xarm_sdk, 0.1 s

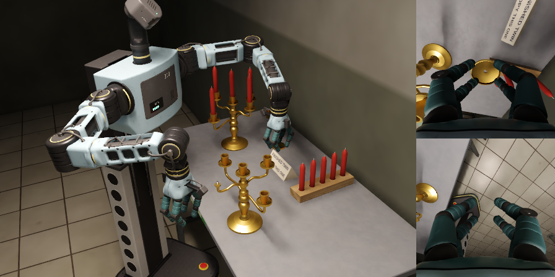R 473 -399 1089, 0 0 -100, -13 -99 0, 28, tips 19 -22 131, 19 22 131, -19 22 131, -19 -23 131. L 483 214 978, 0 0 -100, 35 94 0, 29, tips 19 20 130, 19 -25 131, -19 -21 130, -19 24 131. Base. Camera 1039 -1097 1828, -48 72 -50, 85 52 -7
right.set_servo_cartesian([472.9, -398.8, 1089.2, -179.8, 0.0, -7.4])
right.set_gripper_position(214)
right.move_thumb(18.7, -22.3, 131.2)
right.move_index(18.6, 22.0, 131.3)
right.move_middle(-18.6, 22.5, 131.0)
right.move_ring(-18.6, -22.5, 131.5)
left.set_servo_cartesian([482.7, 214.0, 978.0, 179.9, 0.0, 159.4])
left.set_gripper_position(220)
left.move_thumb(18.6, 20.3, 129.8)
left.move_index(18.6, -24.8, 130.7)
left.move_middle(-18.6, -20.6, 130.1)
left.move_ring(-18.6, 24.4, 130.7)
base.move(0.0, 0.0, 0.0)

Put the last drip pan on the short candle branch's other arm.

right.set_servo_cartesian([472.8, -398.7, 1089.2, -179.8, 0.0, -7.4])
right.move_thumb(18.7, -22.3, 131.0)
right.move_index(18.6, 22.6, 131.2)
right.move_middle(-18.6, 22.1, 130.9)
right.move_ring(-18.6, -23.0, 131.3)
left.set_servo_cartesian([475.9, 202.0, 984.0, 179.9, 0.0, 158.9])
left.set_gripper_position(109)
left.move_thumb(18.2, 13.3, 127.8)
left.move_index(19.6, -4.8, 123.8)
left.move_middle(-17.6, -8.6, 126.1)
left.move_ring(-17.6, 4.4, 123.8)
base.move(-0.1, 0.2, 0.0)
